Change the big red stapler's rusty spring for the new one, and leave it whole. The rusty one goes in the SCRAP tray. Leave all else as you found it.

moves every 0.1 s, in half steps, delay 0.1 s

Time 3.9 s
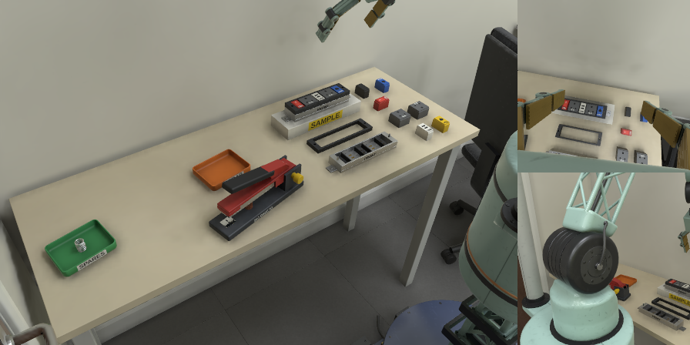C541 R561644565468587537581504559176e608460497

hold
B497500500
B489500500
B478500500
B468500500
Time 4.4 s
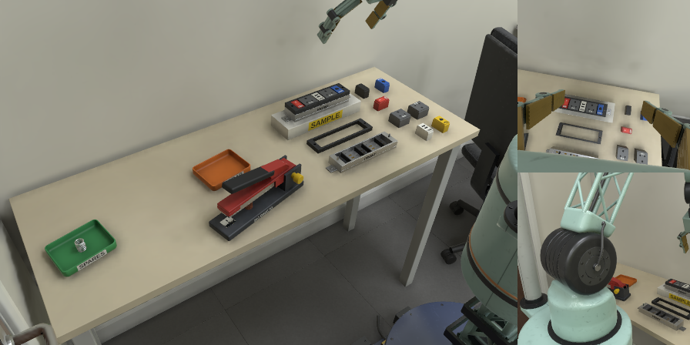C541 R562644564469588537581504559176e609460495

B459500500
B451500500
B444499500
B441499500
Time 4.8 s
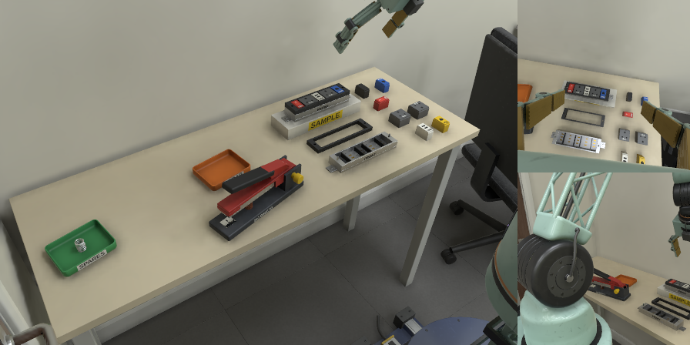C541 R573644546469588537581504559176e618460481

B439500500
B439500500
B441500501
B444500500
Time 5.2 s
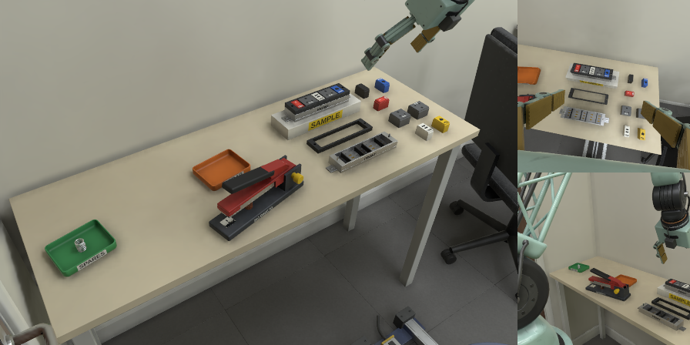C541 R588644523468587537581504559176e633460458

B450500500
B457500500
B466499500
B476499500
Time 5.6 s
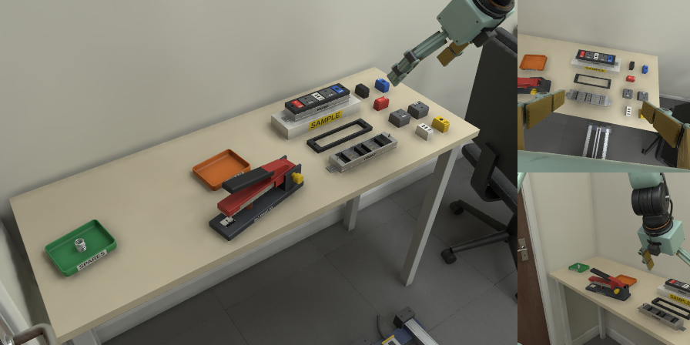C541 R599644505468587537581504559176e645460439

B486501500
hold
hold
hold
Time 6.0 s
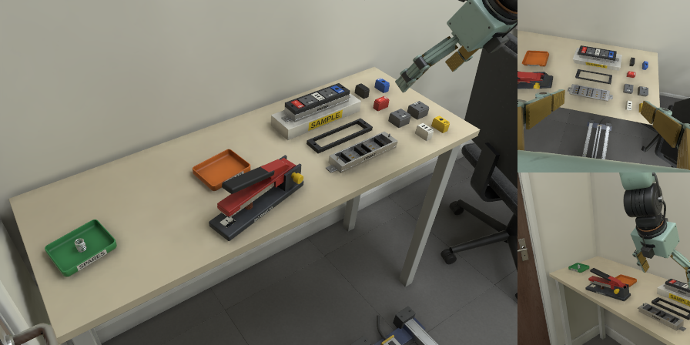C541 R601644501468587537581504559176e649460433

hold
hold
hold
hold
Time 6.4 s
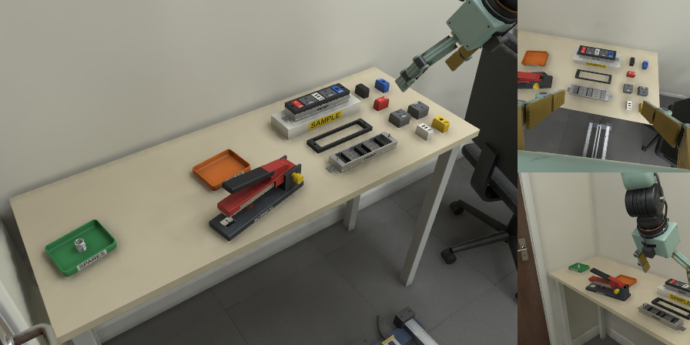C541 R601644501468587537581504559176e649460433

R487506492493512507460
R472512483487526516460
R460516476481534522460
R458518472478538524460
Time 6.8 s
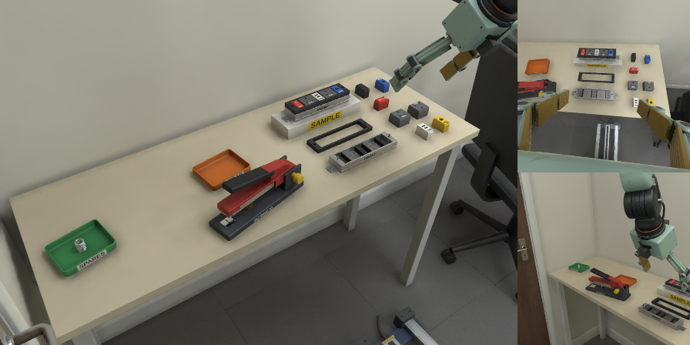C541 R597646499467587535587514547155e647460434

R455520472475542528460
R453522469474542529460
R452520467472544530460
R454520466473544532460
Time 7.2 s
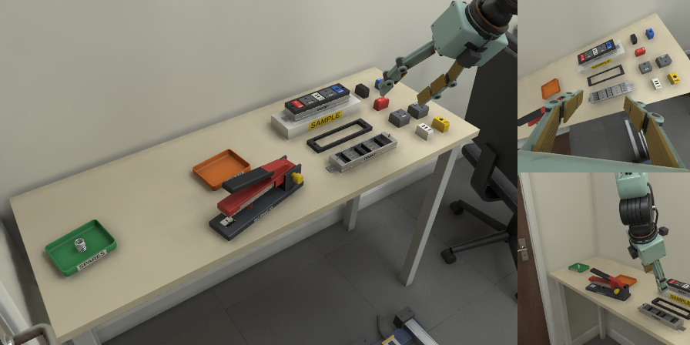C541 R587650492460586531592538512097e641464436

R456522466475544531460
R456522466475544531470
R456520466472544530500
R458520465472542530500
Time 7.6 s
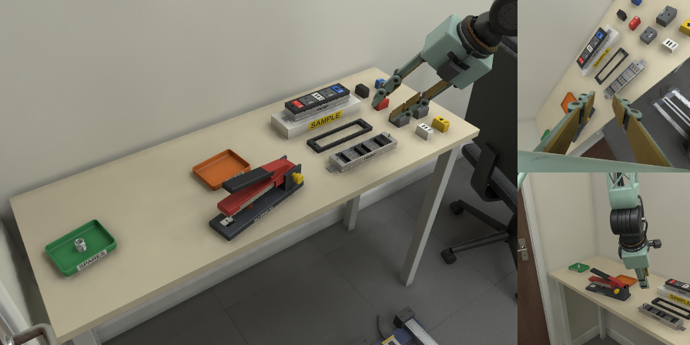C541 R578654485452582531577556471046e634469439

R456518466475542531500
R458520465475544531500
R460520464475546531500
R460520464474544529500
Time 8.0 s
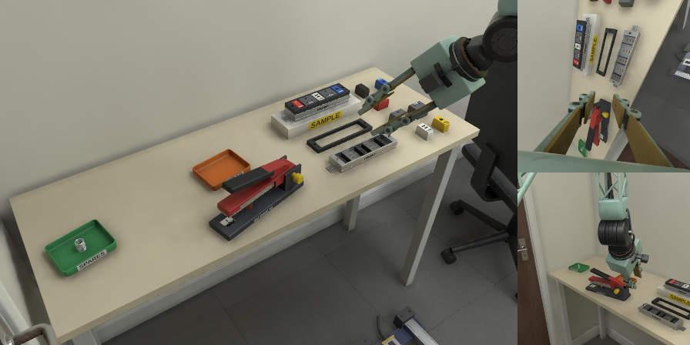C541 R568659477445577533547561437046e623475441

R460520464474544529500
R461522466475544531500
R462520463475544531500
R460520461475544531500
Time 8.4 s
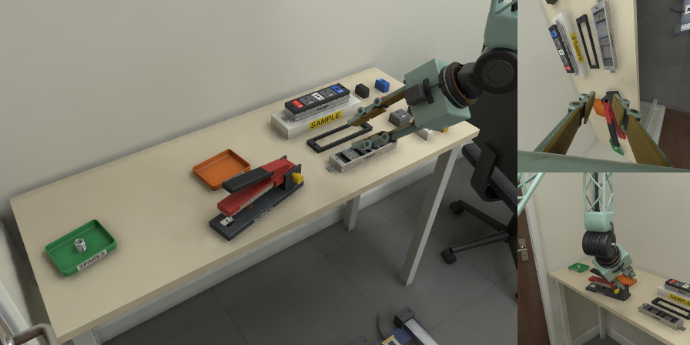C541 R559663469441571538508552415046e609484440

R460520461474544529500
R460522461474546529500
R463520458475546528500
R462522456475544528500
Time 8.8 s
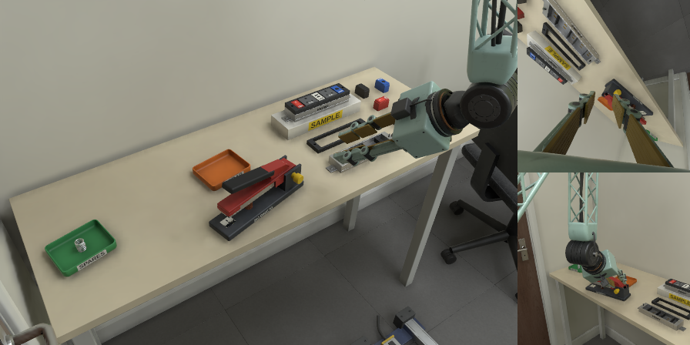C541 R551668461440566545467531411046e591493433

R464520459477544527500
R468520461479542526500
R474514467484532520500
R481510479490522514500
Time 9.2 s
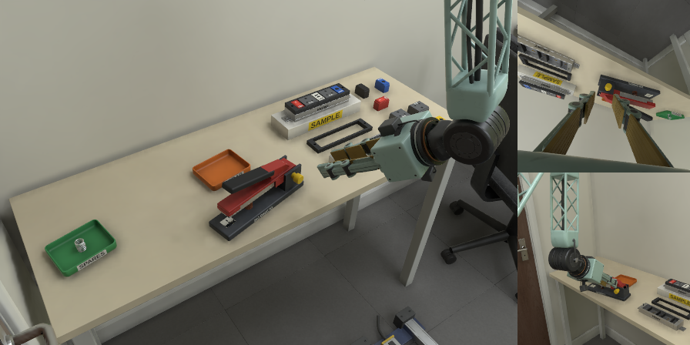C541 R543672452443563552436506423046e575501418

R491504489493512507500
hold
hold
hold
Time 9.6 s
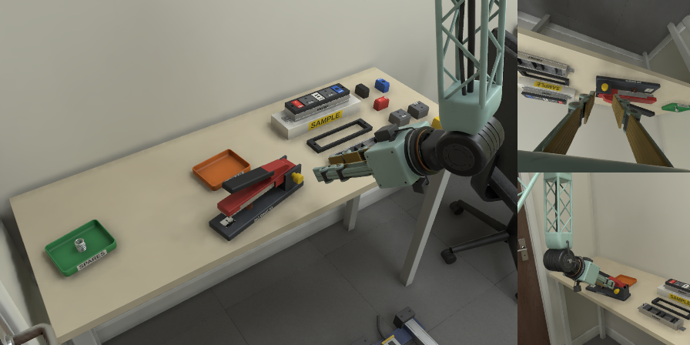C541 R542673450444563554430500429046e570503412

hold
R500500500
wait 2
R486516512
R473536525
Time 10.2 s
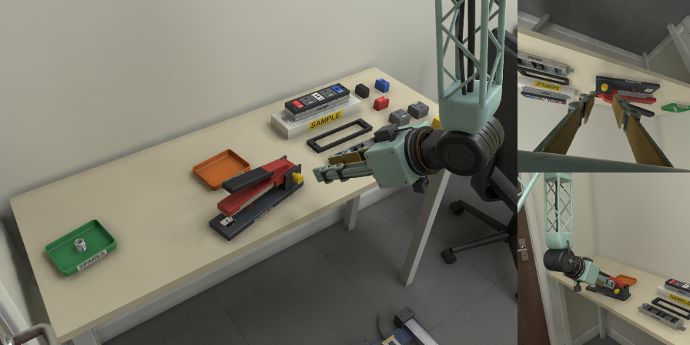C541 R541673450444563554430500428046e570503412

R460554538
R456556543
R460552538501498502500
R466544532
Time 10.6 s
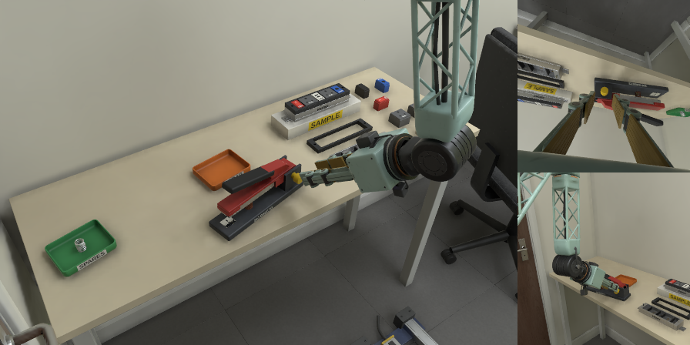C541 R533683457444563554430500428046e566513418

R473532525
R480522518
R491510508
hold
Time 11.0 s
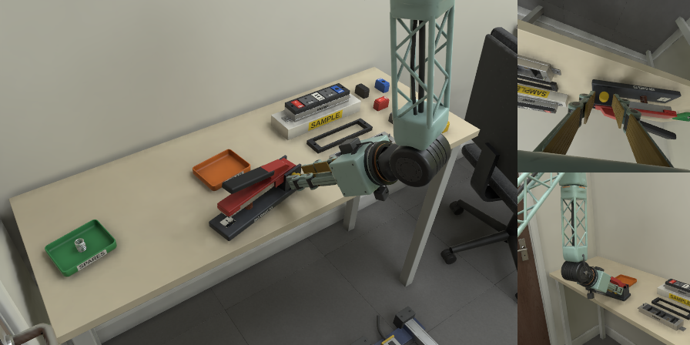C541 R527691463444562554431500428046e563521423

hold
R500500500
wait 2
R500500500500500500460
R500500500500500500460
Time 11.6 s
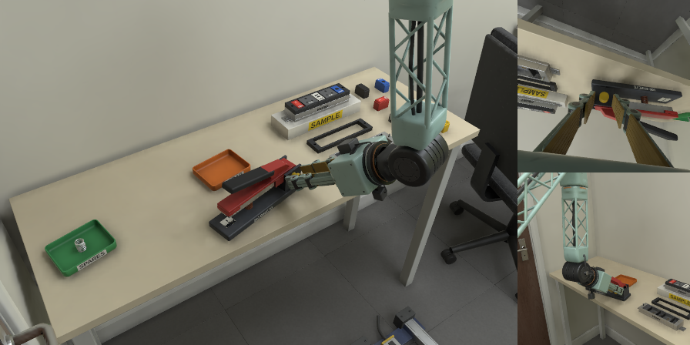C541 R527691464443562554431500428046e564521424

R500500500500500500460
R500500500500500500460
hold
hold
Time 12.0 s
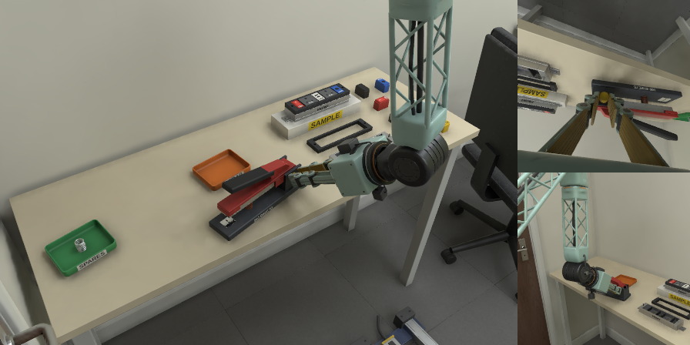C541 R527691464443562554431500428023e564521424

hold
hold
R518500484
R536502464
R545502456
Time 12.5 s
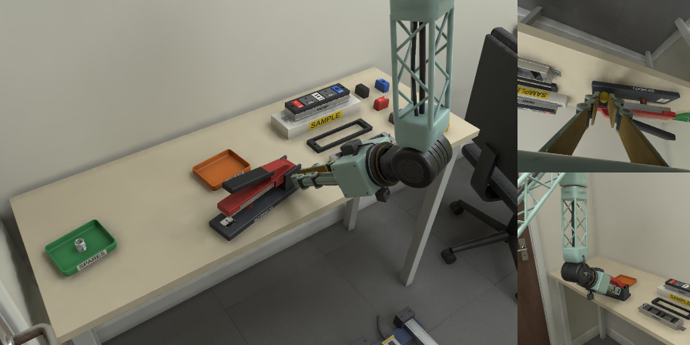C541 R530691461443562554431500428022e563521423

R546502458
R541500461
R532492469
R514468493499502498500
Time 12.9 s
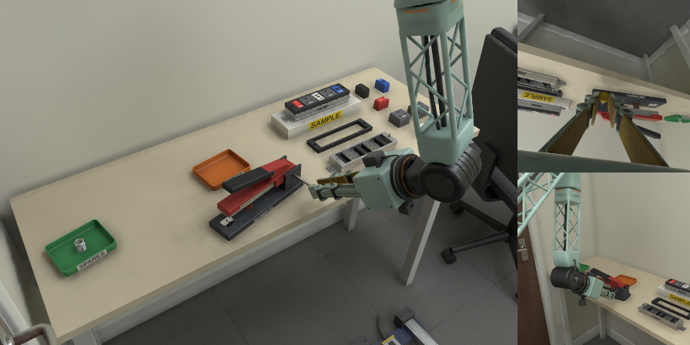C541 R539691452443562554431500428022e560524420

R497440517498500497500
R479424538496500493500
R466422551494500494500
R453442567495500496500
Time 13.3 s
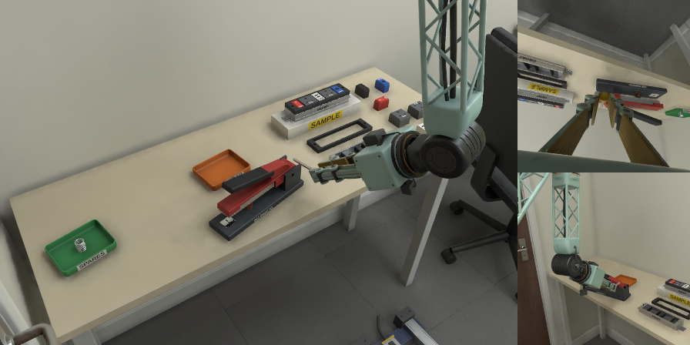C541 R537678457445564553431500428022e568510418

R445470581495500496500
R442502586496500498500
R443522585496500498500
R444538582
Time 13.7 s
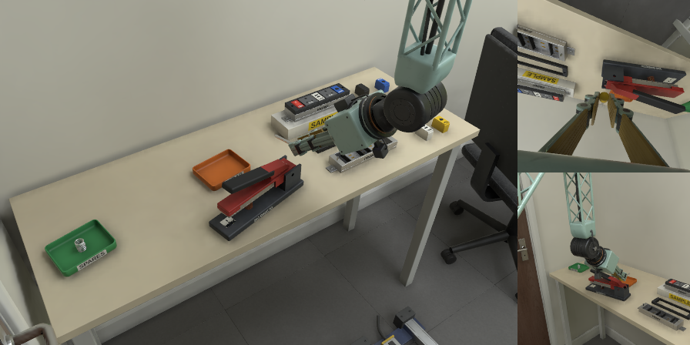C541 R525674474448568551430500428022e580498423

R447548580499498498500
R449552579499498498500
R449554576497500499500
R448556574497500499500
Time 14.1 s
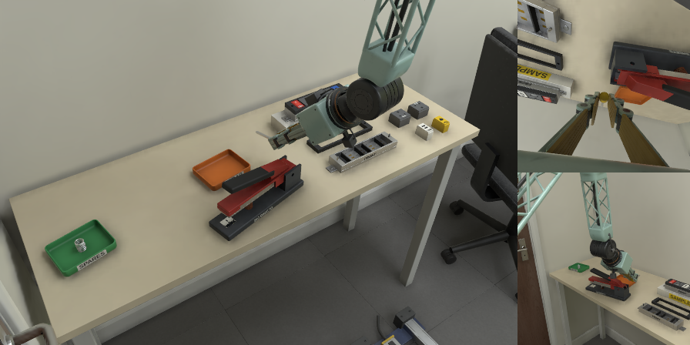C541 R513684492449571549431500428022e579508434

R452560569499500498500
R462558558499500498500
R471552543
R485542524
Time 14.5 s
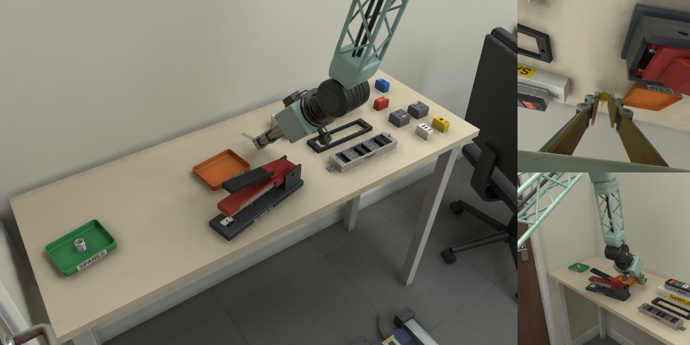C541 R503696507451573548431500428022e576521443

R494536509501500502500
R498520501
hold
hold
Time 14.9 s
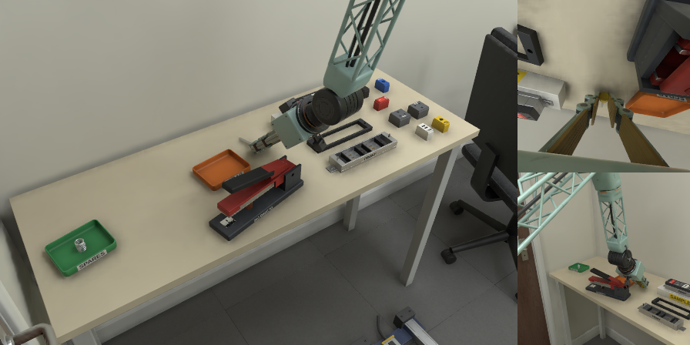C541 R502702509450572548431500428022e573528446

hold
hold
R500502500500500500536
hold
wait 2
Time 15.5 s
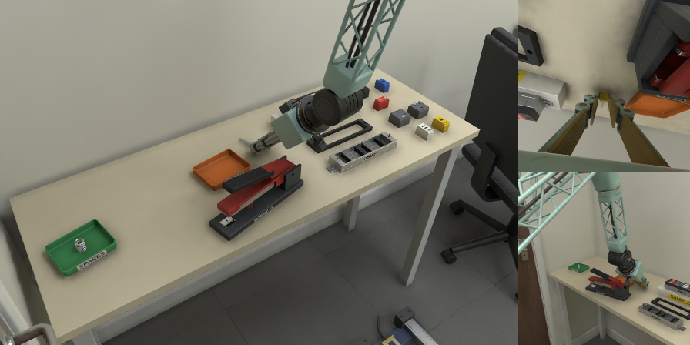C541 R502702509450572548431500428026e573529446

hold
hold
hold
hold
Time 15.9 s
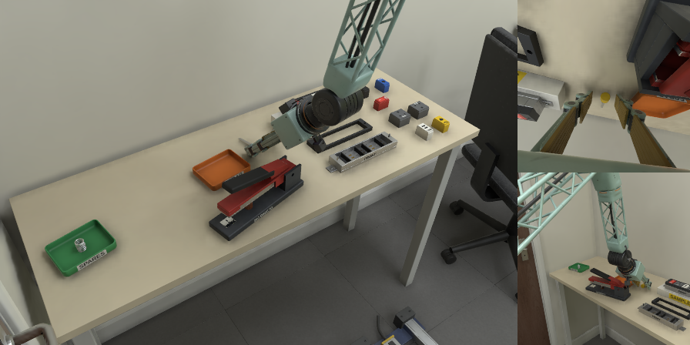C541 R502702509450572548431500428059e573529446

R500474500498502501500
R501450497495508503500
R502440489488516503500
R501448480478526503500
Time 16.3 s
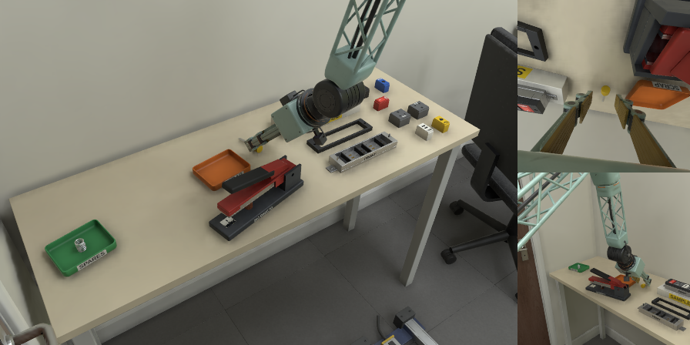C541 R502695508451573548428497431059e575524445

R504450466463536502500
R505450453452542503500
R507452441444536498500
R507456433443524494500
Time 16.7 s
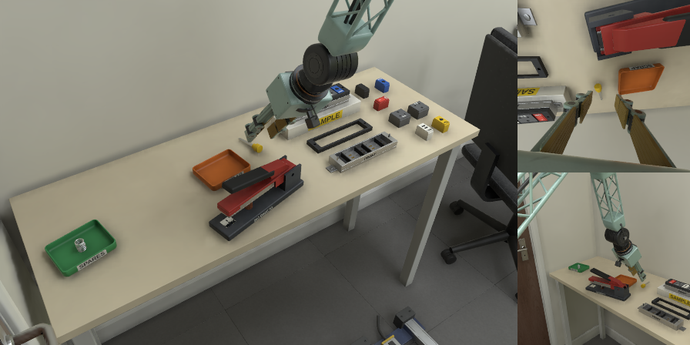C541 R503684500461584537413478457059e580510437

R507462438446520495500
R503470443446524497500
R500476445441534501500
R504480447436542504500
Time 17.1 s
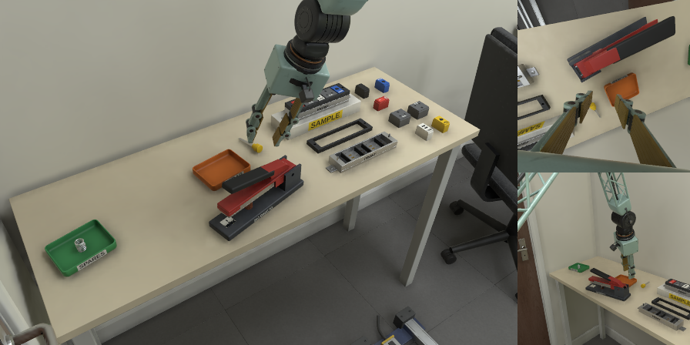C541 R504676486467594509406469486059e586501437

R503486450434544505500
R503488450433544503500
R504488452433544503500
R505488453431542504500
